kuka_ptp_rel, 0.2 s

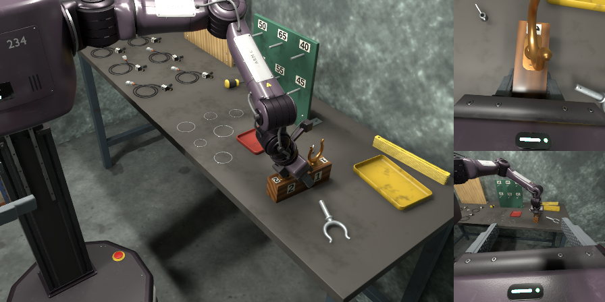R joints 54 59 -41 104 -52 53 -127, 462 -85 373, -14 98 -13, 99 15 7, 110. L joints 88 71 -118 85 -67 -30 11, 439 581 31, 4 54 -84, 100 -9 0, 45. Torso joints 733. Camera 1037 -103 810, -64 46 -61, 59 81 0

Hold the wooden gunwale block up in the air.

R: PTP_REL {A1 -0.09, A2 0.09, A3 0.06, A4 0.06, A5 0.04, A6 0.05, A7 0.00}
L: PTP_REL {A1 1.59, A2 1.16, A3 1.01, A4 1.37, A5 -2.49, A6 -0.30, A7 0.01}
L: GRIP(29.9)
